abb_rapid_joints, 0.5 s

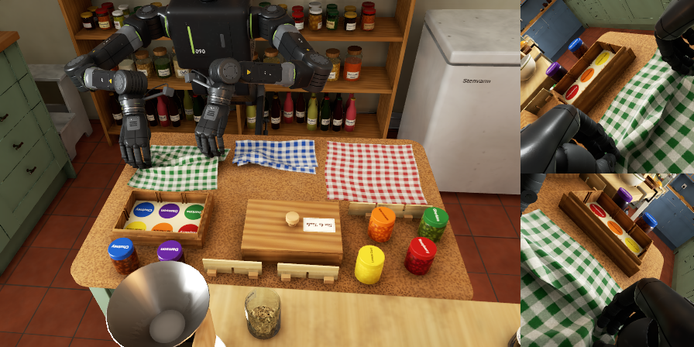R joints 86 30 -70 91 51 -75 45, 624 -97 876, 3 1 -100, 98 21 3, 14, tips 15 33 125, 21 61 126, 4 62 126, -12 62 122, -28 64 109. L joints 89 30 -68 91 57 -78 41, 611 88 910, 1 0 -100, -96 29 -1, 0, tips 16 -49 119, 22 -53 125, 4 -52 124, -13 -48 122, -28 -50 109. Torso joints 191. Base. Camera 1470 339 1590, -75 -10 -66, -10 99 -3
T_ROB_R: MoveAbsJ [85.6,30.2,-69.9,90.6,51.5,-75.4,45.3], vmax, fine, tool0;
T_ROB_R: g_MoveTo 13.7;
T_ROB_R: Set_thumb [14.7,32.8,124.6];
T_ROB_R: Set_index [21.3,61.5,125.5];
T_ROB_R: Set_middle [4.0,61.5,125.5];
T_ROB_R: Set_ring [-12.1,62.0,122.0];
T_ROB_R: Set_little [-27.5,63.9,109.2];
T_ROB_L: MoveAbsJ [89.0,29.9,-68.3,91.4,57.1,-78.3,40.8], vmax, fine, tool0;
T_ROB_L: g_MoveTo 0.0;
T_ROB_L: Set_thumb [15.9,-49.2,119.5];
T_ROB_L: Set_index [22.2,-53.3,125.1];
T_ROB_L: Set_middle [4.1,-51.7,124.0];
T_ROB_L: Set_ring [-12.6,-47.9,121.9];
T_ROB_L: Set_little [-27.6,-50.5,109.5];
Set_torso [191.1];
Set_base [0.0,0.0,0.0];

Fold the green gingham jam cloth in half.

T_ROB_R: MoveAbsJ [85.2,30.4,-70.0,91.1,51.2,-75.3,45.7], vmax, fine, tool0;
T_ROB_R: g_MoveTo 27.4;
T_ROB_R: Set_thumb [16.7,24.6,125.0];
T_ROB_R: Set_index [21.3,65.8,125.5];
T_ROB_R: Set_middle [4.0,66.7,125.4];
T_ROB_R: Set_ring [-12.8,67.4,122.0];
T_ROB_R: Set_little [-27.5,68.3,109.3];
T_ROB_L: g_MoveTo 0.4;
T_ROB_L: Set_thumb [18.1,-64.5,111.1];
T_ROB_L: Set_index [20.1,-38.6,118.0];
T_ROB_L: Set_middle [4.7,-45.7,120.9];
T_ROB_L: Set_ring [-12.6,-47.8,121.9];
T_ROB_L: Set_little [-27.6,-50.4,109.5];
Set_base [0.0,0.1,0.0];
